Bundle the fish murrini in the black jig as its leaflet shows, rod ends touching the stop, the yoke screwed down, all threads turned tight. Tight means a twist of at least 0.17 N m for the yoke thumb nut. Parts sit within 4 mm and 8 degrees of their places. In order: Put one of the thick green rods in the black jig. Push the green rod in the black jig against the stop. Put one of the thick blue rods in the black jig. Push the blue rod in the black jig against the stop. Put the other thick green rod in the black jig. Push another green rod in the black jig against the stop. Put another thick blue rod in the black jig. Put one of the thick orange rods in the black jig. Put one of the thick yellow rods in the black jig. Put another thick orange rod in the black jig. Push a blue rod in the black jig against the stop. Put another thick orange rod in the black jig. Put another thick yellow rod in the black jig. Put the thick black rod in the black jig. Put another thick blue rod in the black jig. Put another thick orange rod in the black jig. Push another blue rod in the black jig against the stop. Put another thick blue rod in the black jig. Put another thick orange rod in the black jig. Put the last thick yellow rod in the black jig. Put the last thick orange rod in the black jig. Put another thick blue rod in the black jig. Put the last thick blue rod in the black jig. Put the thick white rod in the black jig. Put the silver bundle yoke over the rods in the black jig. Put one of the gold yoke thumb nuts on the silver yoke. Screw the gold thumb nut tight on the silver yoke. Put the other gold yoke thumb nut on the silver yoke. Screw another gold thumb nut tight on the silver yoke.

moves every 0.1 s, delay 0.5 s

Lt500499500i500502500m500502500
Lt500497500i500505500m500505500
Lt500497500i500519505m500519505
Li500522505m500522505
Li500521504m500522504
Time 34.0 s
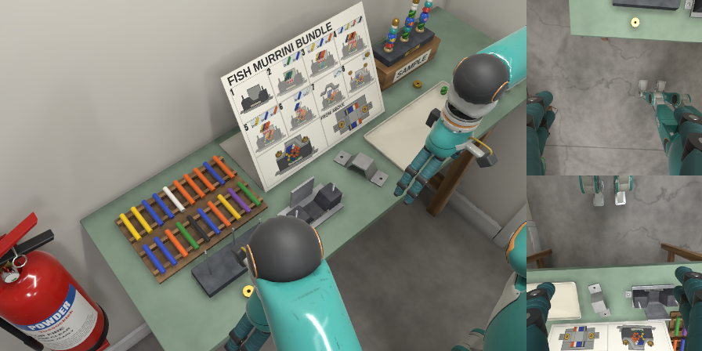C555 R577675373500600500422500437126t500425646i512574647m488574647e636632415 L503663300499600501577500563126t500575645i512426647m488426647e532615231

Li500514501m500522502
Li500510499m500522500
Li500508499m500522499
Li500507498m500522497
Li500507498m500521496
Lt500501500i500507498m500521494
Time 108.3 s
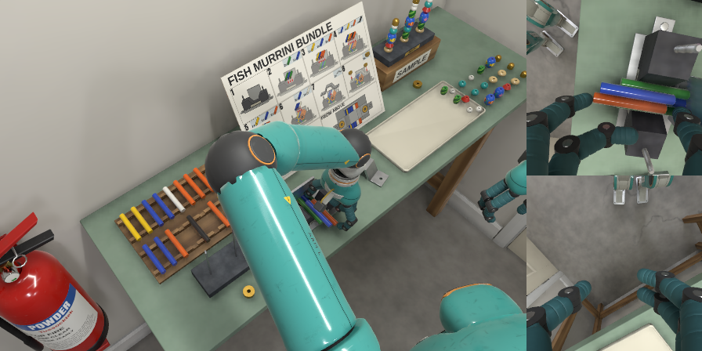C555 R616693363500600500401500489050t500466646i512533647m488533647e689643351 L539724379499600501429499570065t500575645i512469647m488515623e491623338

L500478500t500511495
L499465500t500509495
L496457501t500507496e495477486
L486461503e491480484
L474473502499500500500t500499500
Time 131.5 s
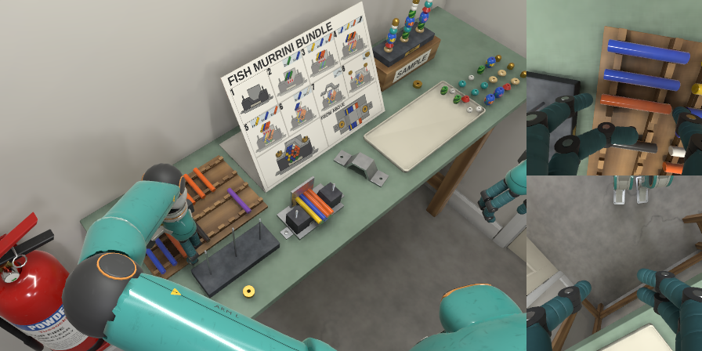C555 R616693363500600500401500489050t500466646i512533647m488533647e689643351 L456728360501600499429502571065t500574646i512469647m488515623e454629297

Lt500498499i500507500
Lt500498499
Lt500496500
Lt500493501i500502500
Lt500491501
Lt500491501i500502500
Lt500491500i500505499
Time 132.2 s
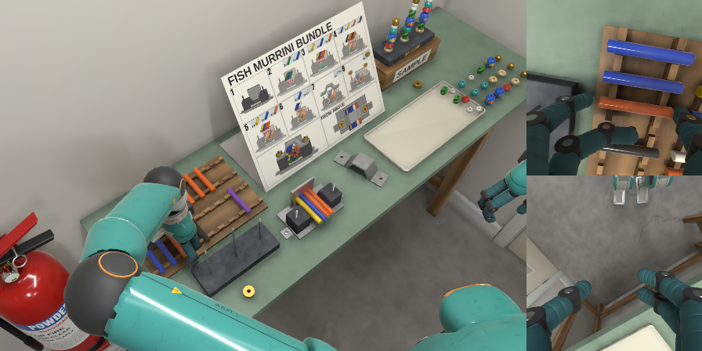C555 R616693363500600500401500489050t500466646i512533647m488533647e689643351 L456728360501600499429502571061t500571645i512472647m488515623e454629298

Lt500493500i500508498
L500500500t500497501i500510498
Lt500498502i500512497
Lt500496503
hold
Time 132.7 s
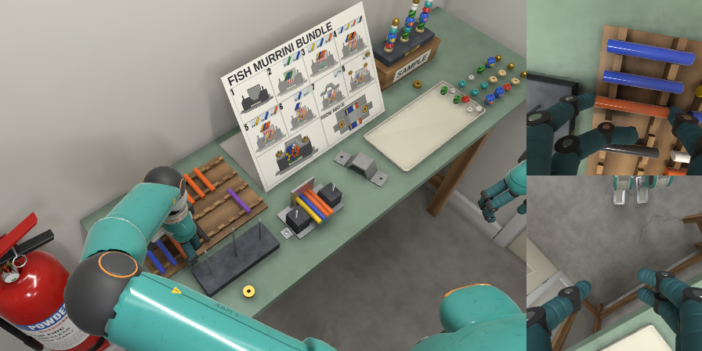C555 R616693363500600500401500489050t500466646i512533647m488533647e689643351 L456728360501600499429501571054t500565645i512472647m488515623e454629298

hold
L501489500
L503478502
L511472510
L521474518500500500500
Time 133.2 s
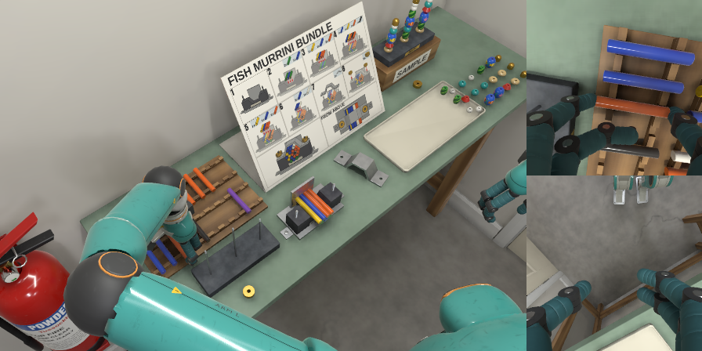C555 R616693363500600500401500489050t500466646i512533647m488533647e689643351 L456728360501600499429502571055t500567646i512474647m488515623e454629298

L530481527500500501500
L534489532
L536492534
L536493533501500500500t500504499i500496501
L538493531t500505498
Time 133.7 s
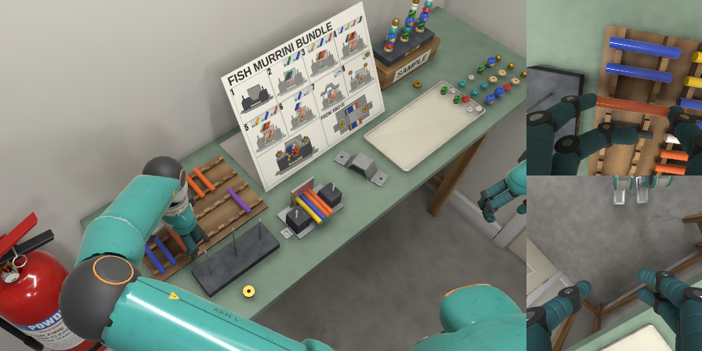C555 R616693363500600500401500489050t500466646i512533647m488533647e689643351 L460718363501600499429501571055t500567646i512474647m488515623e455626298

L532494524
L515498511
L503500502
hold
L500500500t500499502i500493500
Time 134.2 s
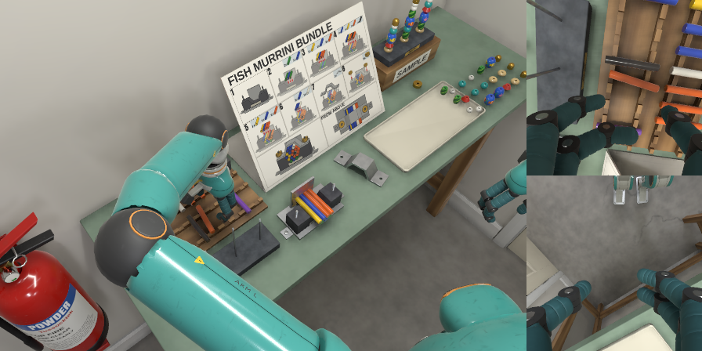C555 R616693363500600500401500489050t500466646i512533647m488533647e689643351 L479713381500600500429500571049t500564647i512480646m488515623e464624315

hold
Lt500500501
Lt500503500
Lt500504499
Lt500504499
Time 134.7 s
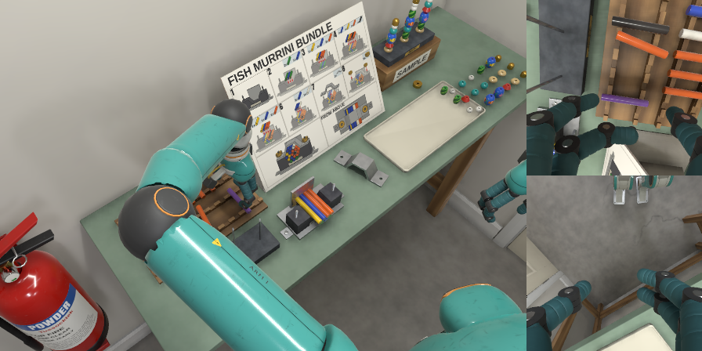C555 R616693363500600500401500489050t500466646i512533647m488533647e689643351 L485712385500600500429500571054t500566645i512476647m488515623e466624318

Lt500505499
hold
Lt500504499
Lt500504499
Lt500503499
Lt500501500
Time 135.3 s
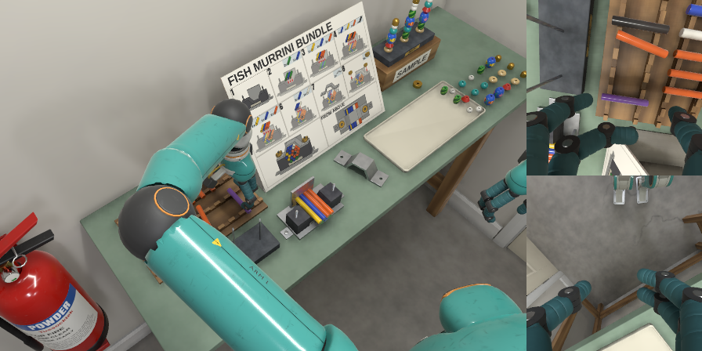C555 R616693363500600500401500489050t500466646i512533647m488533647e689643351 L485712385500600500429500571062t500571646i512469647m488515623e466624318

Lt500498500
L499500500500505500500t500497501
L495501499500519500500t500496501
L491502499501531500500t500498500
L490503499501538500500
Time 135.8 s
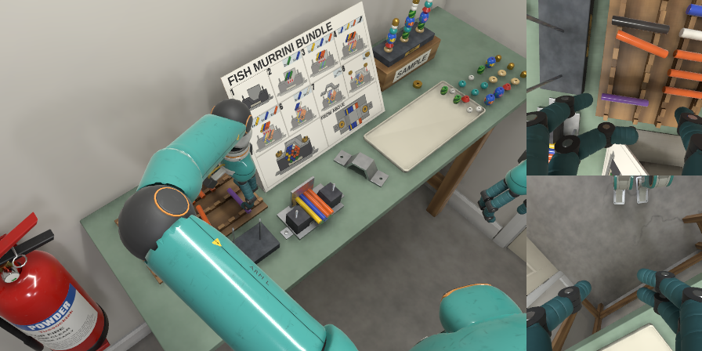C555 R616693363500600500401500489050t500466646i512533647m488533647e689643351 L485712385500600500429500571067t500576645i512469647m488515623e466624318

L490503498501541500500
L490503498501542500500
L489503498501543500500e495504494
L489503499502543499500e496503496
L489503499502542499500t500501500
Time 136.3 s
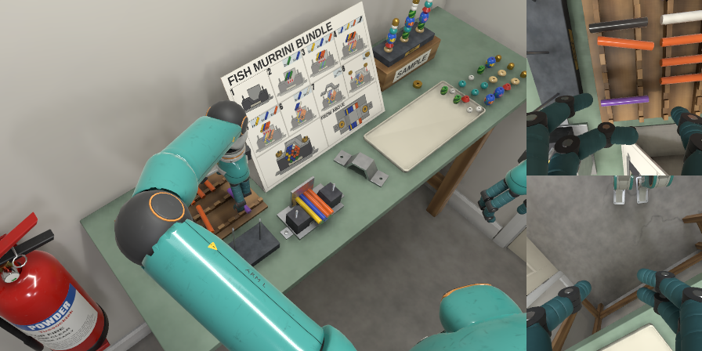C555 R616693363500600500401500489050t500466646i512533647m488533647e689643351 L482712385500600501464499593063t500572646i512469647m488515623e464626316

L489503498501542500500
L489502499501542500500
L489503499501542499500t500499500
L489503499501543499500
L490503499500543499500
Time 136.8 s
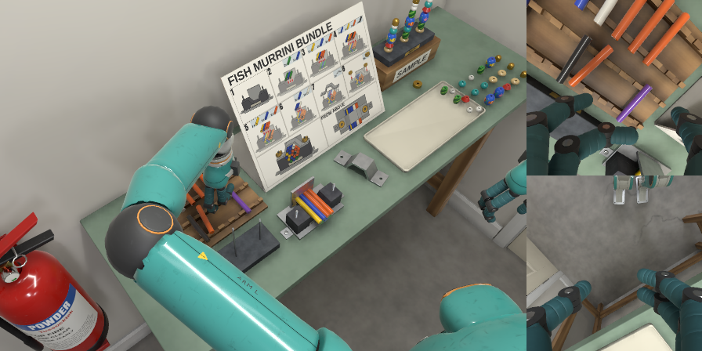C555 R616693363500600500401500489050t500466646i512533647m488533647e689643351 L476714384502600502543497590063t500572645i512469647m488515623e462629313

L490503499500542499500e500504501
L490503499500542499500e500504501
L490502499500542499500e500505502
L489504499500542499500e500506502
L489503500500543498500e501505502
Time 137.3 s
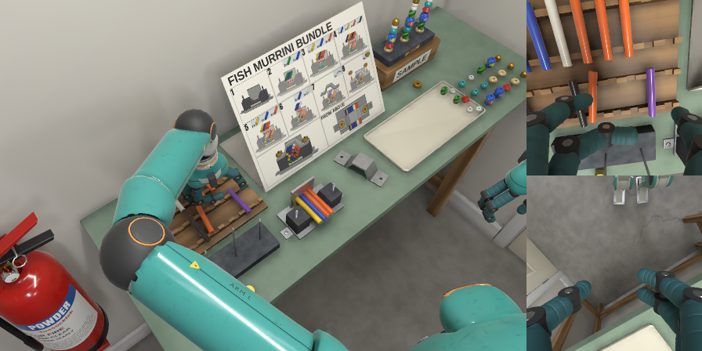C555 R616693363500600500401500489050t500466646i512533647m488533647e689643351 L470716383504600501595496531063t500572645i512469647m488515623e460633312

L490502499500543499500
L491504499500540499500
L492509499500531499500
L495512499500520499500
L498507500501509500500
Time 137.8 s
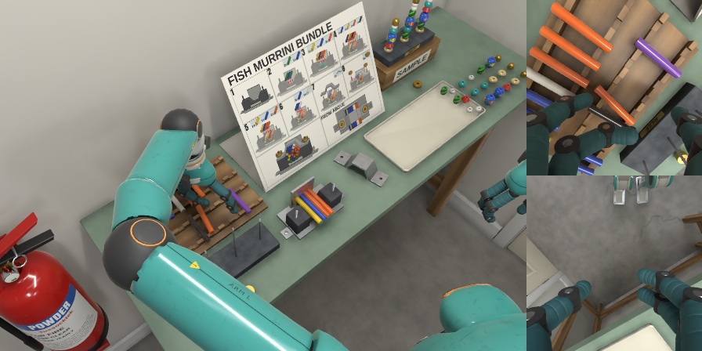C555 R616693363500600500401500489050t500466646i512533647m488533647e689643351 L465717383505600496588493453063t500572645i512469647m488515623e460636313

hold
L500500500500500500500
hold
hold
L501502498
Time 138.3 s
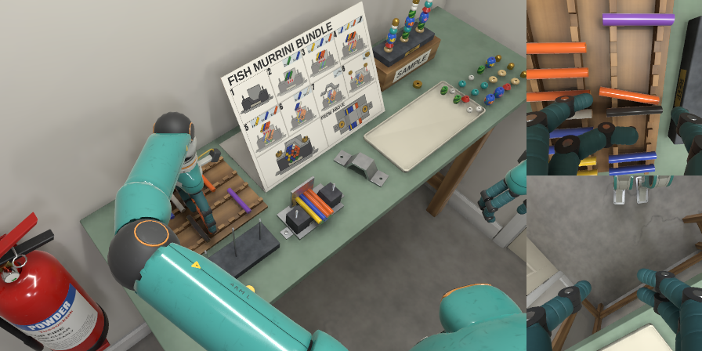C555 R616693363500600500401500489050t500466646i512533647m488533647e689643351 L461721382504600494556493417063t500572645i512469647m488515623e460639314

L503504495
L503506494
L502507496500500501500
L500507499
L500507500
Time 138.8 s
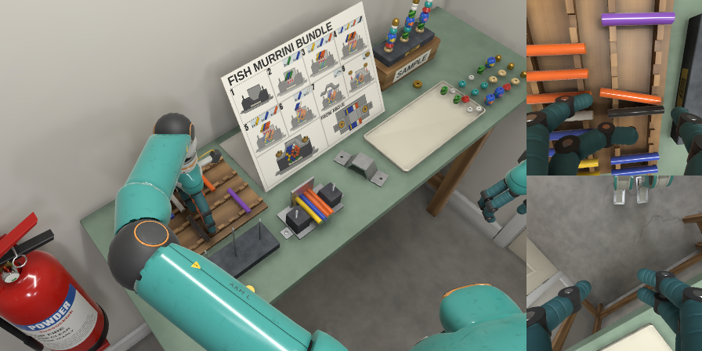C555 R616693363500600500401500489050t500466646i512533647m488533647e689643351 L461722382504600494555493417063t500572645i512469647m488515623e460640314

L501504498
L503501496
L503499495
L502500496
L500500499
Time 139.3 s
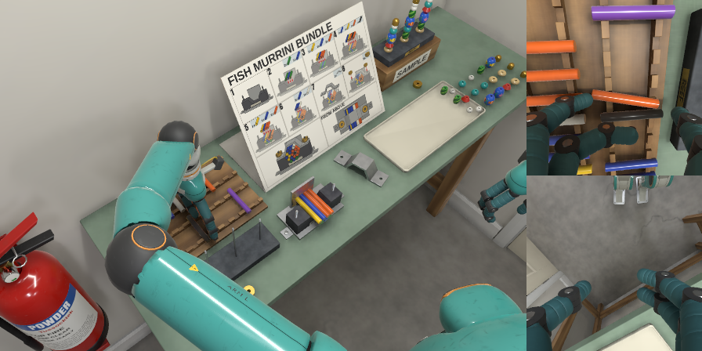C555 R616693363500600500401500489050t500466646i512533647m488533647e689643351 L462725380503600494556493417063t500572645i512469647m488515623e459640313

L498500503
hold
hold
hold
L500505500500497500500
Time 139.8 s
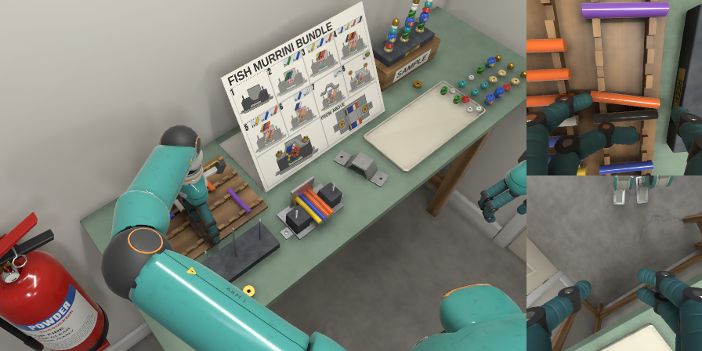C555 R616693363500600500401500489050t500466646i512533647m488533647e689643351 L463725379503600494556493417063t500572645i512469647m488515623e458640312

L501509501500495500500
L501507501500496500500
hold
hold
Lt500496500i500507500
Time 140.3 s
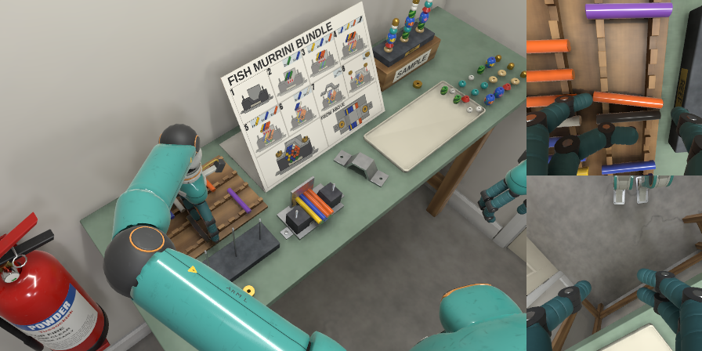C555 R616693363500600500401500489050t500466646i512533647m488533647e689643351 L463726379503600494557493418063t500572645i512469647m488515623e459641312

hold
Lt500495500
Lt500495500
Lt500494500i500504500
Lt500490500i500505500
Lt500491501i500508499
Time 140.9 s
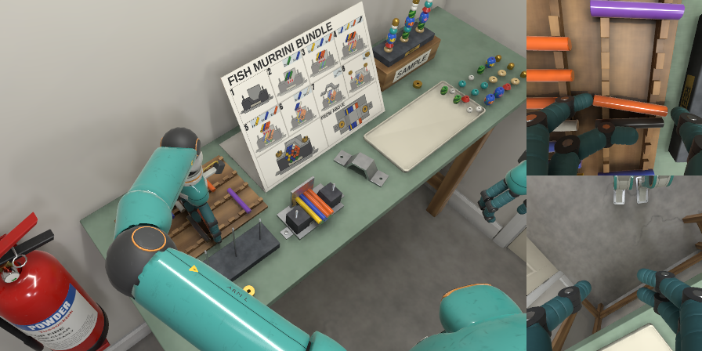C555 R616693363500600500401500489050t500466646i512533647m488533647e689643351 L463728380504600494560493420061t500571645i512470647m488515623e459641313

Lt500493502i500510498
Lt500494503i500512497
Lt500493504
hold
hold
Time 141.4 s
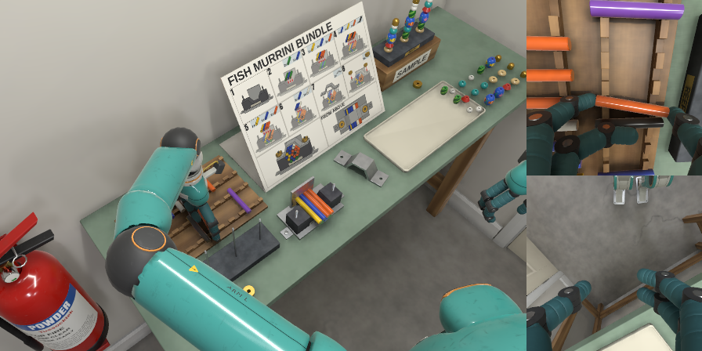C555 R616693363500600500401500489050t500466646i512533647m488533647e689643351 L463728380504600494560493420054t500565644i512472648m488515623e459641313

L500489500
L502479500500498500500
L510477502500487500500
L520484504500475501500e503488502
L528490506500465501500e505489505
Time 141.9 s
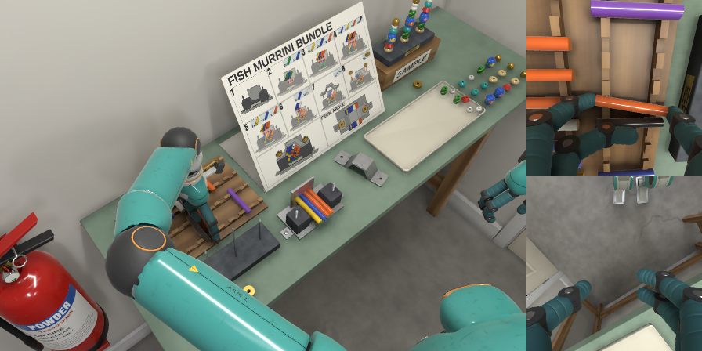C555 R616693363500600500401500489050t500466646i512533647m488533647e689643351 L463728380504600494560493420054t500565647i512473647m488515623e459641313

L533494507500459500500e506491506
L535495507500457501500
L535496507499456501500
L535495507500455500500
L534495507500455501500
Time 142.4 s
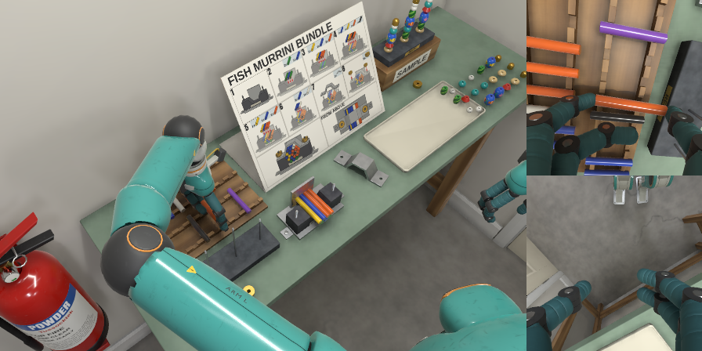C555 R616693363500600500401500489050t500466646i512533647m488533647e689643351 L469719381504600496579494439054t500565647i512473647m488515623e459636313

L535495507500455501500
L535495507500456501500e514490515
L535495507499456501500e517488516
L535495505499455500500
L535494503500455500500
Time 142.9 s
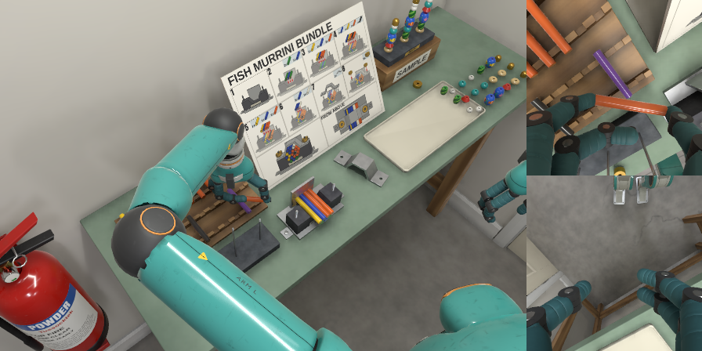C555 R616693363500600500401500489050t500466646i512533647m488533647e689643351 L489716385505600500598495518054t500565647i512473647m488515623e464632318

L535495500499455501500
L535495496499455501500
L535495491499455501500
L534495486499455500500e518484508
L534495483499456500500
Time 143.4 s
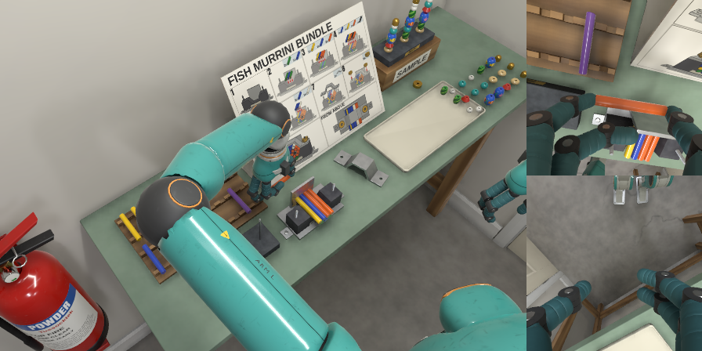C555 R616693363500600500401500489050t500466646i512533647m488533647e689643351 L508713388503600503552496585054t500565647i512473647m488515623e472626326

L532496483500459500500
L528499484500463500500
L518512491499474500500
L507525498499487500500
L500527502500495500500
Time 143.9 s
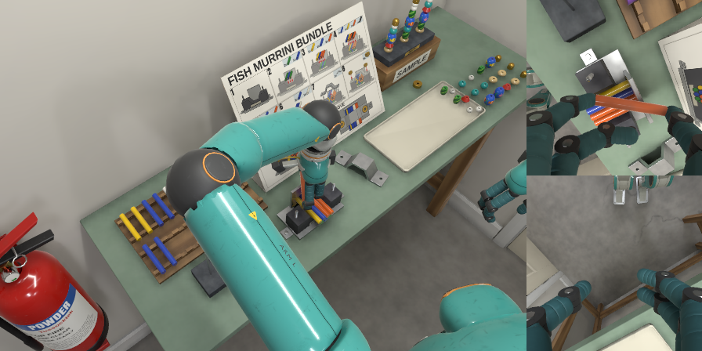C555 R616693363500600500401500489050t500466646i512533647m488533647e689643351 L527710383499600502470497595054t500565647i512473647m488515623e483619331

L498522502
L498512501
L499504500
hold
hold
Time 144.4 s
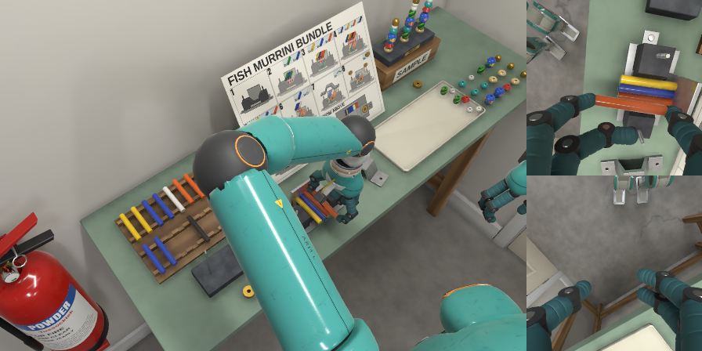C555 R616693363500600500401500489050t500466646i512533647m488533647e689643351 L538717377498600501429498571054t500565647i512473647m488515623e489620336

Lt500499502i500495500
Lt500495503i500492500
Lt500493504
Lt500495503i500494500
Lt500501501i500501500
Lt500510497i500503500
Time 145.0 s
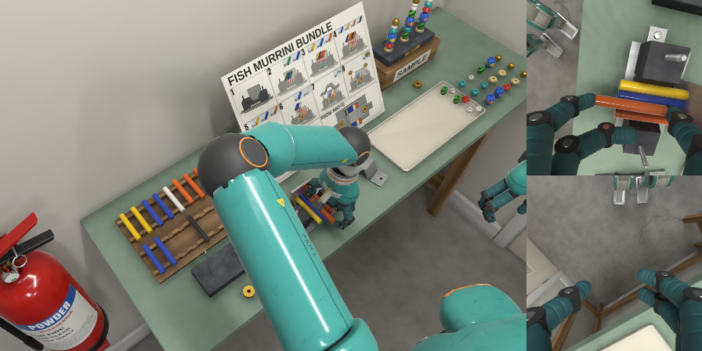C555 R616693363500600500401500489050t500466646i512533647m488533647e689643351 L537721378498600501429498570054t500565647i512473647m488515623e489622336

L501501500t500515494i500504500
Lt500515494i500503500
Lt500512494
Lt500506497
hold
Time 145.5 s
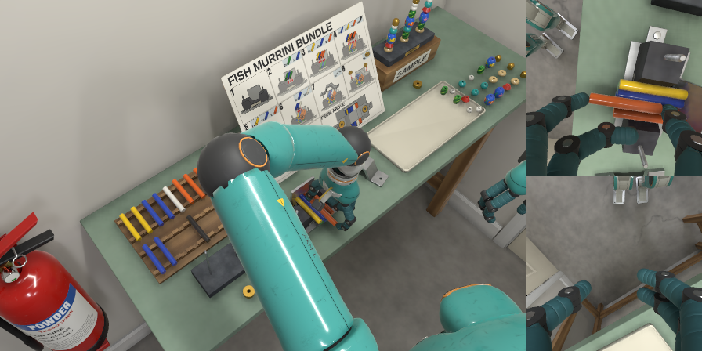C555 R616693363500600500401500489050t500466646i512533647m488533647e689643351 L537721378498600502429498570056t500563650i512466647m488515623e489622336

hold
L500488500t500502500
L500475500t500500501
L499465500t500497502e497480489
L496464500t500494502e495481488
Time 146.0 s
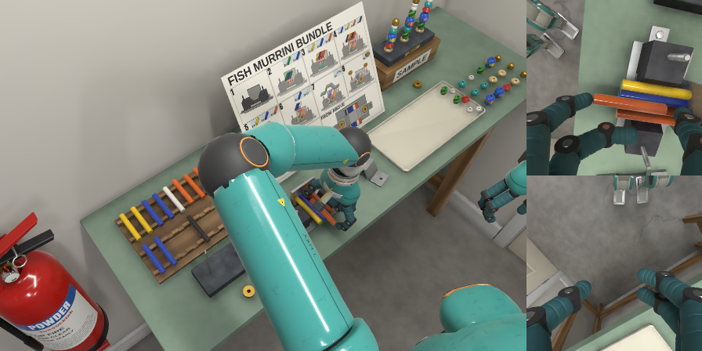C555 R616693363500600500401500489050t500466646i512533647m488533647e689643351 L537721378498600501429498570066t500575645i512469647m488515623e489622337

L484477503t500499500e489491488
L470493507499500499500t500500499e483501488
L458502510t500500499i500500499
L451507510t500501499
L448508511t500503499
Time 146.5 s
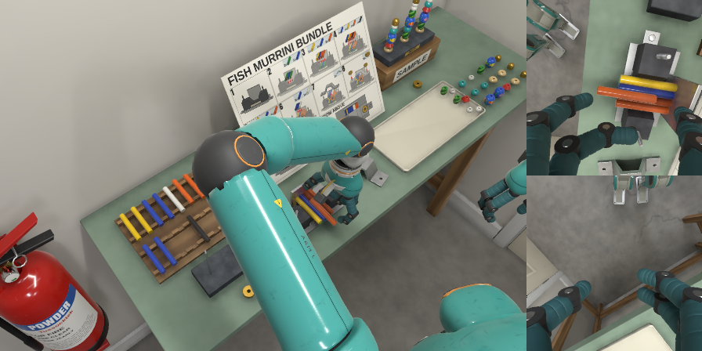C555 R616693363500600500401500489050t500466646i512533647m488533647e689643352 L537710378498600502429498570065t500574646i512469647m488515623e487615332

L448507512500500500500
L448507511t500503499
L447508509500500500500t500501500
L448508506t500499500
L448507502500500500500t500498500e488508490
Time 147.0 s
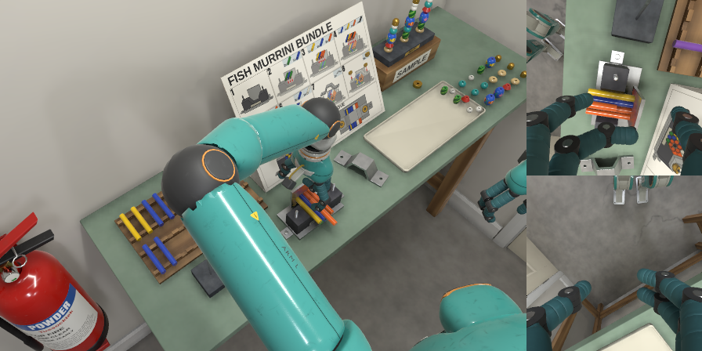C555 R616693363500600500401500489050t500466646i512533647m488533647e689643351 L517708382499600501429499570064t500573646i512469647m488515623e476619325

L449506498t500497500e488507489
L448507494500500500500t500497500e487508487
L448508490
L448507488
L449507487500500500500
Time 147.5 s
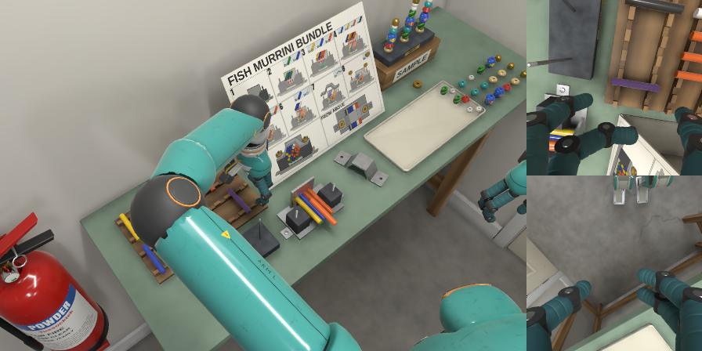C555 R616693363500600500401500489050t500466646i512533647m488533647e689643351 L487712387500600500429500570066t500575645i512469647m488515623e468625320

L449507487
L451507488
L453507488500500500500
L466511491t500501500
L480514495
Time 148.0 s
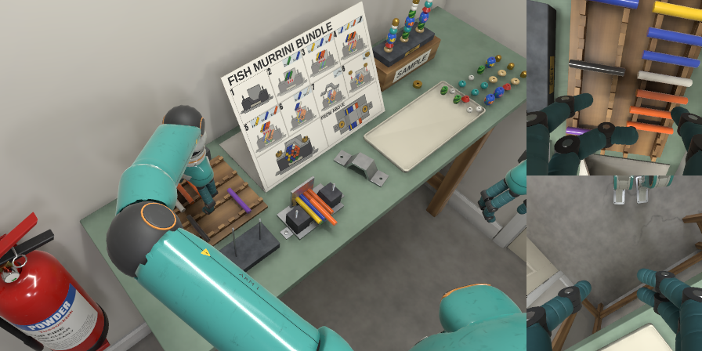C555 R616693363500600500401500489050t500466646i512533647m488533647e689643352 L458716383500600500429500570063t500572645i512469647m488515623e461630312

L491510499
hold
hold
hold
L500506499t500499500
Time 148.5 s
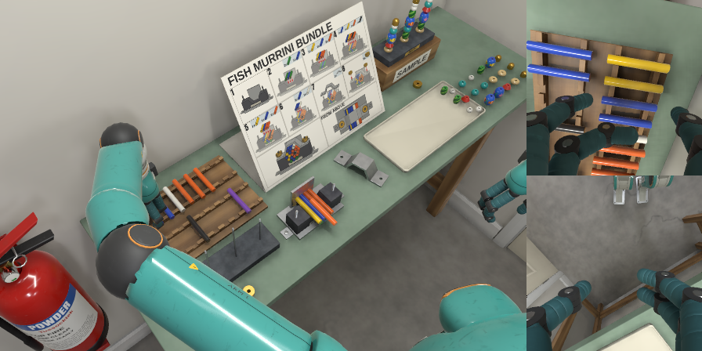C555 R616693363500600500401500489050t500466646i512533647m488533647e689643352 L435721377501600499429501570063t500572645i512469647m488515623e458637311

L500512498
L499514500
L498512502
L499507502
hold
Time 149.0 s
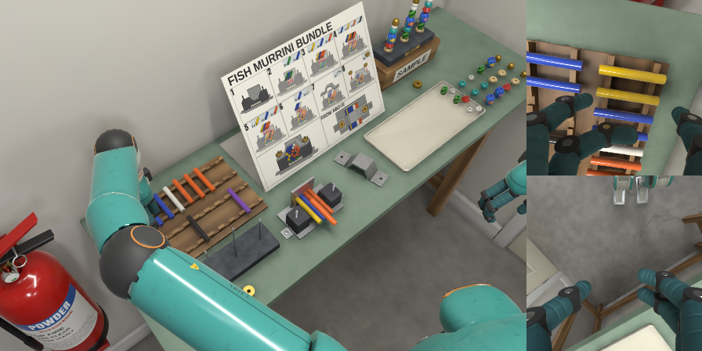C555 R616693363500600500401500489050t500466646i512533647m488533647e689643352 L434723377501600499429501570063t500573645i512469647m488515623e458638311

Lt500501500
hold
Lt500495500i500507500
Lt500495500
hold
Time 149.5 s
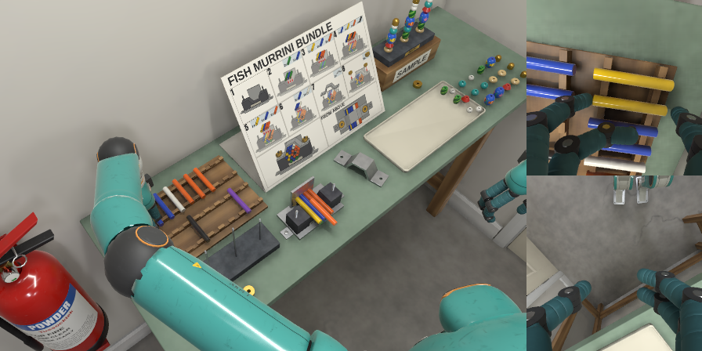C555 R616693363500600500401500489050t500466646i512533647m488533647e689643352 L433728377501600499429501570063t500572645i512469647m488515623e458641313

Lt500495500
Lt500494500i500504500
Lt500492500i500505500
Lt500492501i500507499
Lt500494502i500510498
Lt500496503i500511497
Lt500494503
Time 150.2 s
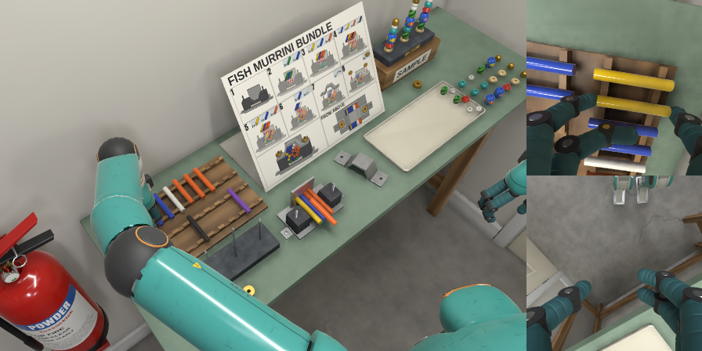C555 R616693363500600500401500489050t500466646i512533647m488533647e689643352 L433728377501600499429501570056t500567645i512474647m488515623e458641313

hold
hold
L500490500
L502479500
L511478502e501483495
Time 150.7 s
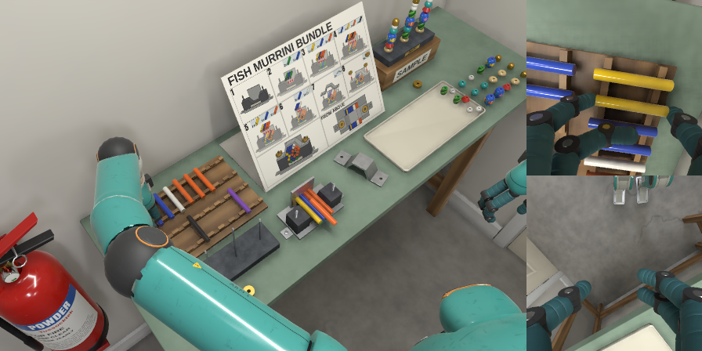C555 R616693363500600500401500489050t500466646i512533647m488533647e689643352 L433728377501600499429501570055t500566646i512474647m488515623e458641313

L523484505e503483498
L535489508
L544493510
L548495511
L549495511500500500500
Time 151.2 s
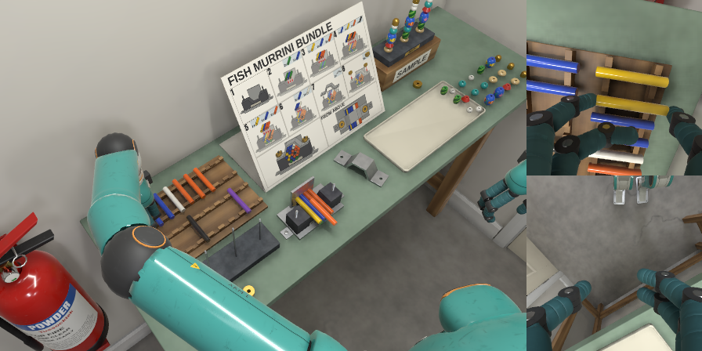C555 R616693363500600500401500489050t500466646i512533647m488533647e689643352 L434722377500600499429501570055t500566646i512474647m488515623e458637311

L550495511
L550494511501500500500
L549494508e512489512
L549495505500500500500
L549495501
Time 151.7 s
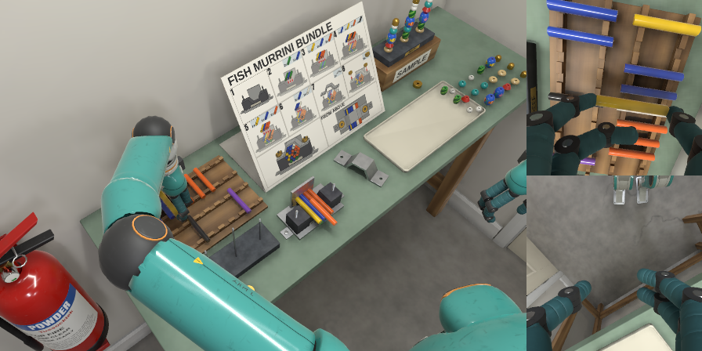C555 R616693363500600500401500489050t500466646i512533647m488533647e689643352 L454718381500600500429500570055t500566646i512474647m488515623e460631312

L550495497500500500500
L550494493
L549494490501500500500
L548495489e515487510
L549495488500500501500e519486512
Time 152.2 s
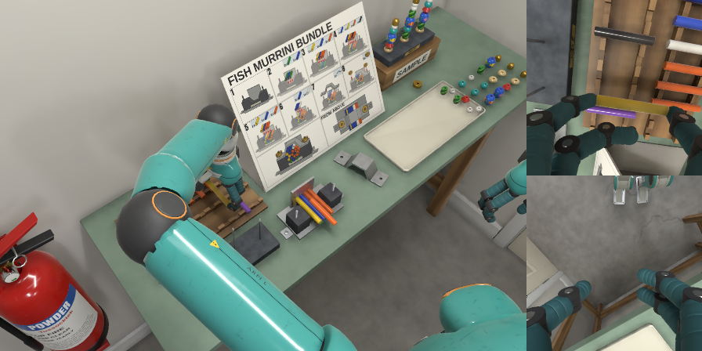C555 R616693363500600500401500489050t500466646i512533647m488533647e689643351 L484714386499600501429499570055t500566646i512474647m488515623e467625319

L549495487
L548493488
L543498489500500500500
L535501492
L521512496
